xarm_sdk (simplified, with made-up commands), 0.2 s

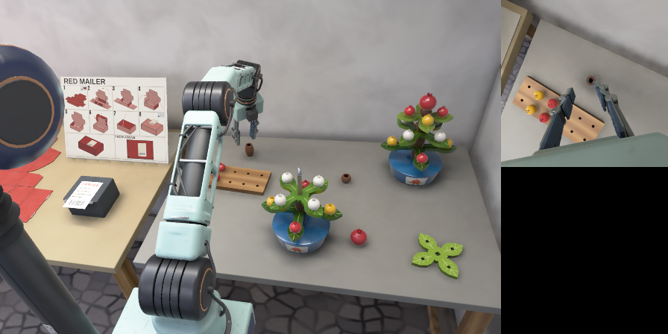R 743 58 104, 22 18 -96, 64 -77 0, 48. Base. Camera -312 -261 890, 73 22 -64, 20 -97 -10
arm.set_servo_cartesian([742.6, 57.5, 103.9, 179.7, -16.3, 40.0])
arm.set_gripper_position(296)
base.move(0.0, 0.0, 0.0)

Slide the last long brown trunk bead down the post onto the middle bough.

arm.set_servo_cartesian([763.5, 53.8, 89.2, 179.4, -17.2, 39.6])
base.move(-0.2, -0.1, 0.0)
